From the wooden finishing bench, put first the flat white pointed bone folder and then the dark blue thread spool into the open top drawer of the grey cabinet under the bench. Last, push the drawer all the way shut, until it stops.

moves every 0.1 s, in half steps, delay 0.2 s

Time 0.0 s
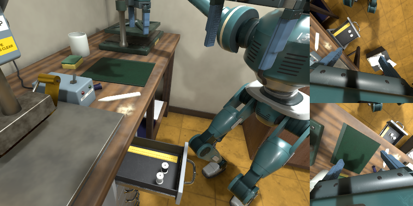C537 R484539429500600500551500414110e528503486 L534524325500600500551500414110e607482309

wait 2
R500500500498502500500
R502502500496506498500
R504504500492512497500e507500509
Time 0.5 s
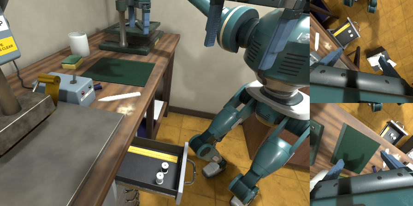C537 R484539429500600499550499414110e528503486 L535524325500600500551500414110e607482309

R504504498489516495500
R506502497485520495500e512502517
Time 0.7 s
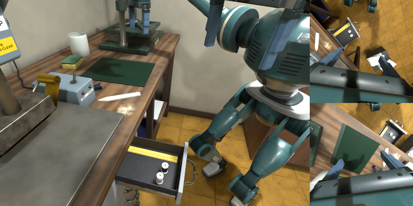C537 R484540429501600496546496411110e529504487 L535524325500600500551500414110e607482309

R506504497481524494500
R508504495479528490500e516504523
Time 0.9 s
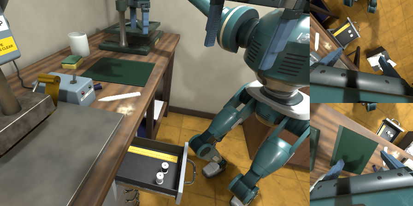C537 R485540428502600492541491409110e530504489 L534524325500600500551500414110e607482309

R507504493477532486500e518502522
R509502491472538485500e519508526
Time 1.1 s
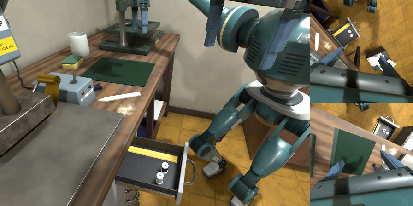C537 R485541428505598481527480406110e532505491 L534524325500600500551500414110e607482309

R509502489470542481500e519514530
R509498485468546477500e519516530
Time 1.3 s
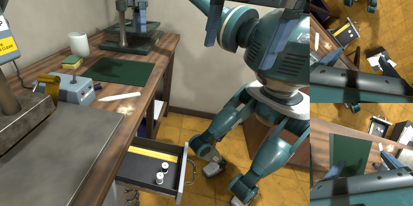C537 R487541427508595469511469406110e534505494 L535524325500600500551500414110e607482309

R506494481463548471500e521518530
R504492480460552466500e521524532
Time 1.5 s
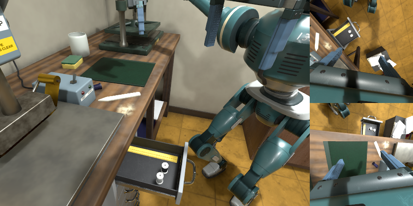C537 R487541425510589456491457410110e536507497 L535524325500600500551500414110e607482309

R502488478458554460500e519528532
R498482476455556454500e519534532
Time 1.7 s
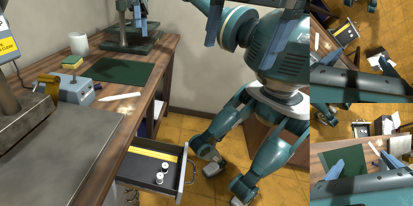C537 R488540423511582445474449418110e538509501 L535524325500600500551500414110e607482309

R494478477455556446500e517536528
R488474477452554438500e517538526
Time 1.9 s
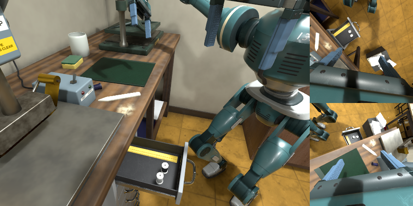C537 R488538421511570429449443436110e540513504 L535524325500600500551500414110e607482309

R482470478449554431500e512542523
R476470478448550423500e510548521
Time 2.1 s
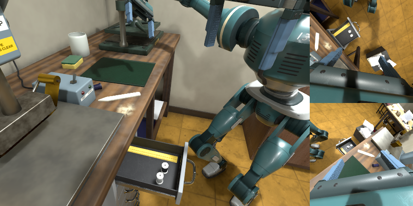C537 R486535418509553416425448459110e542517507 L535524325500600500551500414110e607482309

R468472481445546415500e504552516
R462476484445542407500e501554512
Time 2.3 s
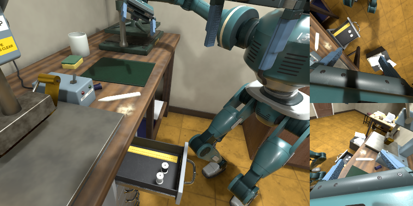C537 R483531415503528404404474490110e543522509 L535524325500600500551500414110e607482309

R458482484446536401500e495558507
R452490481445530395500e490554501
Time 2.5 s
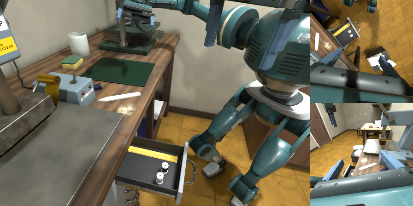C537 R480529414497513401400500503110e543528511 L535524325500600500551500414110e607482309

R451502477447522391500e485548493
R451518473449516386500e481550490
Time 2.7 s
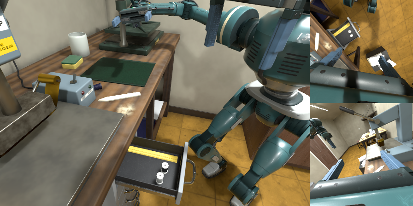C537 R475527412487495401409540510110e542534511 L535524325500600500551500414110e607482309

R454530464450512384500e476546482 Le500500500
R461544454454506382500e472538479
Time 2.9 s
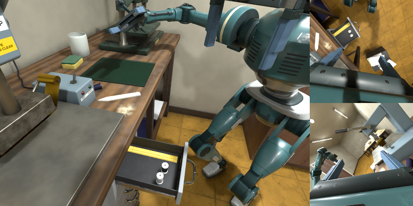C537 R468530408474482405444583500110e540539510 L534524325500600500551500414110e607482309

R470558441458502376500e467536471
R481572430464498377500e465528467
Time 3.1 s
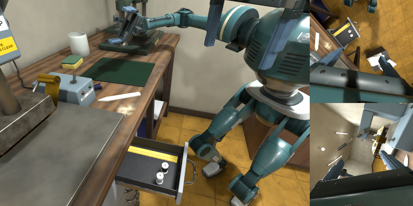C537 R464535402464481409485598485110e537544507 L535524325500600500551500414110e607482309

R492578422470498382500e462520464
R504574417479500390500
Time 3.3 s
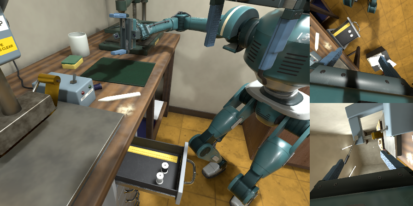C537 R462543395458487410530591472110e533547504 L535524325500600500551500414110e607482309

R510572419488502401500
R516562422495504412500
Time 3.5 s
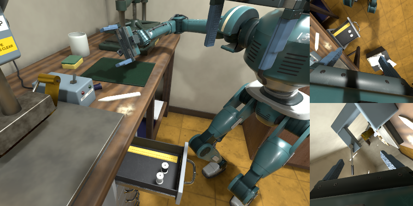C537 R463549388456495411557576468110e529549499 L535524325500600500551500414110e607482309

R521556428502506421500e459484450
R526552435507510427500e461474450
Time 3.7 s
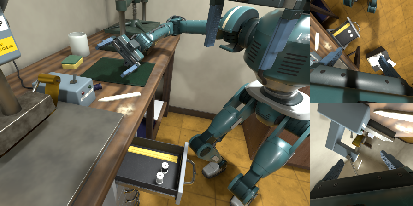C537 R464556379455508411578552466110e524549494 L535524325500600500551500414110e607482309

R527548447511514433500e465468451
R532548457516516438500e469462455
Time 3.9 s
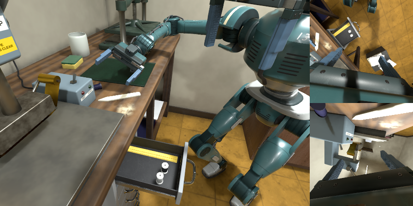C537 R467563370457526413590524463110e520547488 L535524325500600500551500414110e607482309

R529544469519520446500e473456454 Le498500500
R526540481520524454500e478454458 Le498500500
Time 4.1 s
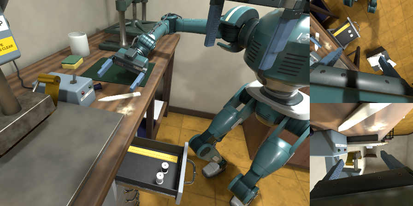C537 R471568366460541418591506458110e517543483 L535524325500600500551499414110e607482309

R523534494522526460500e484450461
R520528504523528464500e489448465
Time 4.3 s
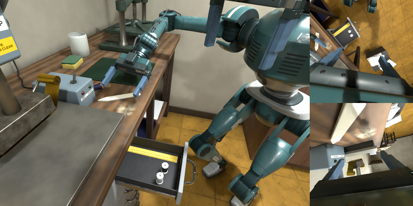C537 R473572364460551424588497452110e514538478 L535524325500600500551499414110e607482310

R514524515521532470500e491454465
R508518523522534476500e495450468
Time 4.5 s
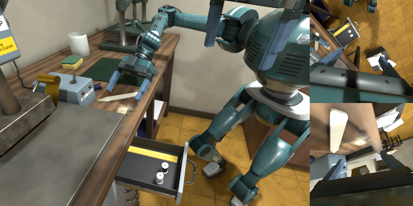C537 R475575364461563432581489443110e513532474 L535524325500600500551499414110e607483310

R507514527522532482500e499450474
R501508532521532486500e502454476
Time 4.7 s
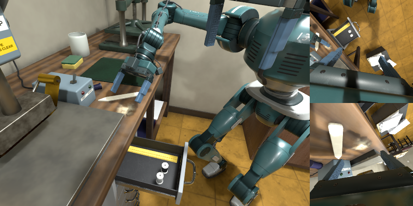C537 R476578368459573446570487429110e512527471 L535524325500600500551500414110e607482309

R499502534517532490500e504456480
R498498536515530492500e506458481
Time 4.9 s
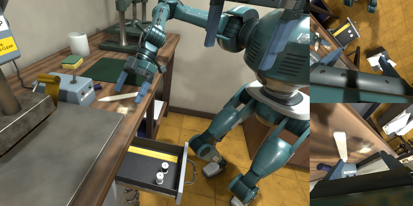C537 R477578370457578454562489423110e512522468 L535524325500600500551500414110e607482309

R495498535514528495500e506464483
R495494531512526497500e507468485
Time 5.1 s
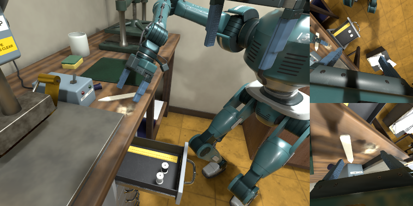C537 R476578375454582466550492414110e513517466 L535524325500600500551500414110e607482309

R497494528510522499500e507472487
R496492524508518501500e505480491
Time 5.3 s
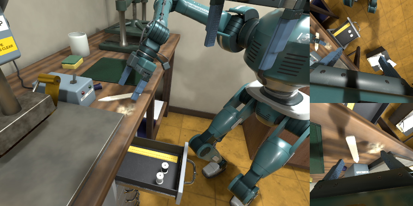C537 R476578378453584472544495410110e514514465 L535524325500600500551500414110e607482309

R496494520508514501500e503484494
R497496514506510499500e503488494
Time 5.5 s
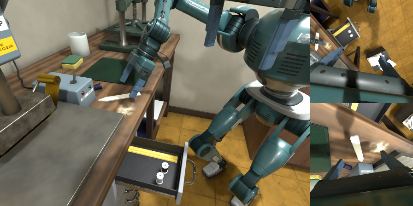C537 R475577381450584479536498407110e514511464 L535524325500600500551500414110e607482309

R499498508502506500500
hold
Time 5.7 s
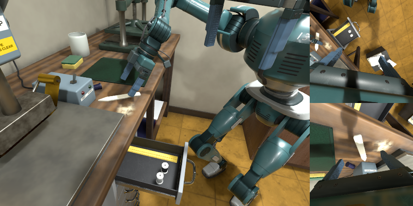C537 R475577383450585482533500406110e515510463 L535524325500600500551500414110e607482309

hold
hold
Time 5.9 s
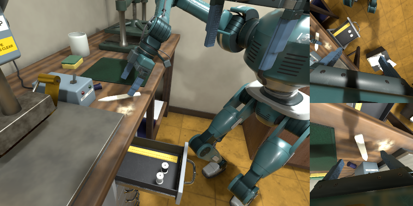C537 R475577383450585483532500405110e515510463 L535524325500600500551500414110e607482309

R493508491500498500460e493514495
R486518485500498500460e487526489
R483528486500498500460e486526485
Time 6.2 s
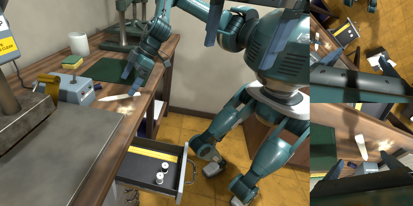C537 R475577383450585483533500405110e514511463 L535524325500600500551500414110e607482309

R485530487500498500460
R489528493500498500460
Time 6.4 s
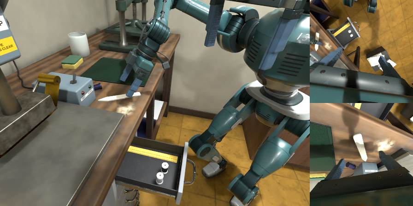C537 R473579381450585482533500406092e513514461 L534524325500600500551500414110e607482309

R492522497500500500467
R494518499500500500500
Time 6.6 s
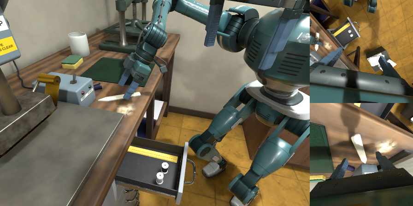C537 R472582380450585482534500406074e512515460 L535524325500600500551500414110e607482309

R496514498
R498508498
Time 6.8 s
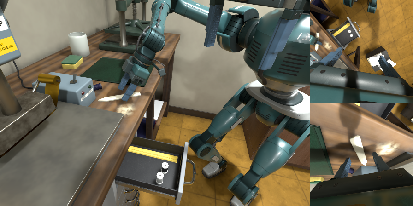C537 R471585379450585482534500406052e511516459 L535524325500600500551500414110e607482309

R498506500
hold
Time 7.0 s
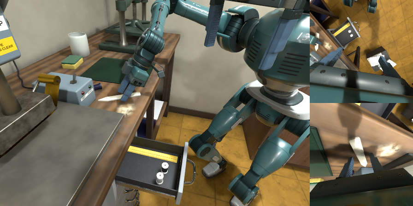C537 R470586379450585482534500406046e511517459 L535524325500600500551500414110e607482309

hold
R498502500500500500460
R498500500502500500460
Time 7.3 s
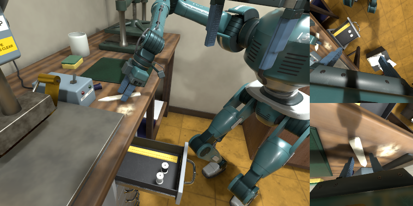C537 R470586379450585482534500406046e511517459 L535524325500600500551500414110e607482309

R498498500502500500460
R502498500500502500466
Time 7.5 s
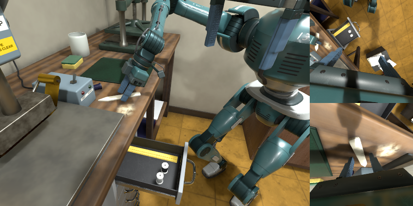C537 R470586379450585481534500406039e511517459 L535524325500600500551500414110e607482309

R514492497
R527486489500506502500
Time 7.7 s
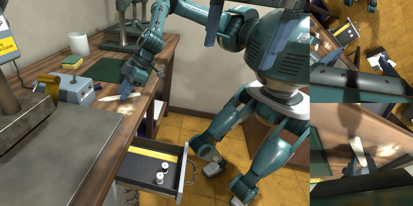C537 R470586379450585482534500406023e511517459 L535524325500600500551500414110e607482309

R546480481500510502500
R564476476498512502500e505474471
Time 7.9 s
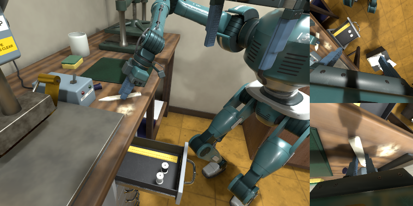C537 R473584378450585483532500405022e511516458 L535524325500600500551500414110e607482309

R580474472498512502500e506470463
R587478469498514502500e507472453
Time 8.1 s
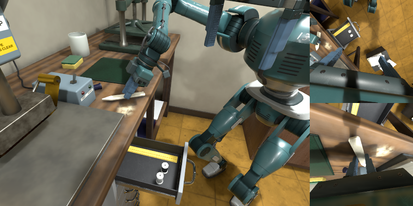C537 R480582376448584485528500404022e512513455 L534524325500600500551500414110e607482309

R591482467496514500500e509474445
R593484467496514500500e510476441
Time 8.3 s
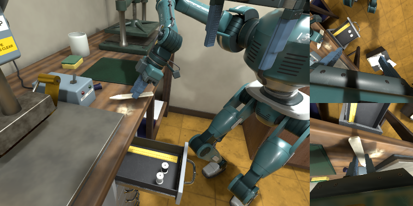C537 R489579372447584487523500403022e513510450 L535524325500600500551500414110e607482309

R591490467498516498500e511478433
R589500465498516498500e515486424
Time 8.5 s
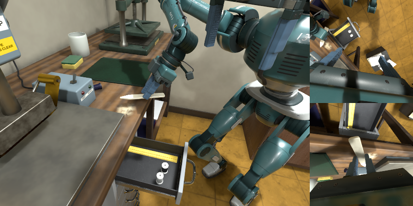C537 R497578370446583488519498402022e514507444 L534524325500600500551499414110e607482309

R583522464498518496500e514500418
R571548465497522492500e510520417
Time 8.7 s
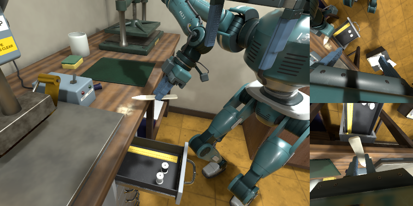C537 R509577365446584492511497401022e515505436 L535524325500600500551500414110e607482309

R545570471497522490500e503538429
R522588478499522490500e498552442
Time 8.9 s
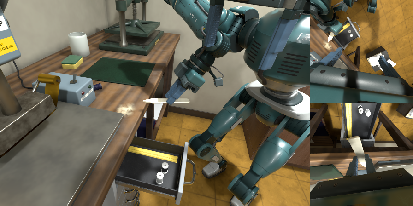C537 R517582361447585495503496400022e517507426 L535524325500600500551500414110e607482309

R502596484501520490500e494560456
R491598489501516490500e493564469
